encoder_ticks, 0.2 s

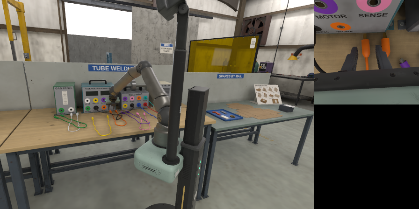R joints 30 44 21 90 -62 26 67, 699 -225 53, 48 -31 -82, -55 -84 0, 36. Torso joints 519. Base. Camera -348 832 530, 46 -84 -28, -87 -49 5
2394,2543,2291,3074,1339,2338,2807,36,519,0,0,2048

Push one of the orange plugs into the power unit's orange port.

2389,2546,2288,3073,1336,2335,2811,36,519,0,0,2048
